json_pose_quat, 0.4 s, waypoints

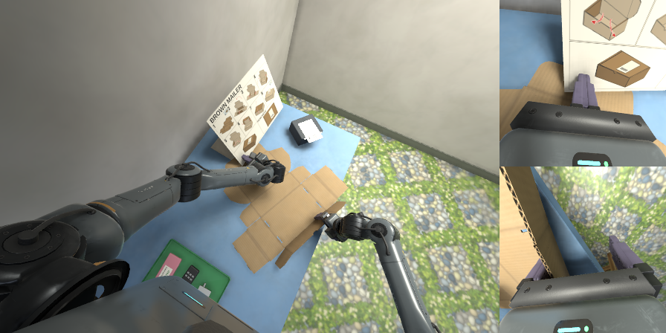R 421 -232 810, 4 10 -99, -37 -92 -11, 94. L 517 229 838, 18 81 -56, 98 -22 0, 0. Base. Camera 209 28 1673, 32 18 -93, 49 -87 0
{"right": {"position": [0.421, -0.232, 0.810], "rotation": [0.052, -0.980, 0.190, -0.009], "gripper": 0.094}, "left": {"position": [0.517, 0.229, 0.838], "rotation": [0.292, -0.688, -0.553, -0.368], "gripper": 0.000}, "base": [0.000, 0.000, 0.000]}

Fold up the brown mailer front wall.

{"right": {"position": [0.420, -0.233, 0.809], "rotation": [0.050, -0.980, 0.190, -0.009]}, "left": {"position": [0.518, 0.229, 0.837], "rotation": [0.291, -0.689, -0.553, -0.367]}}
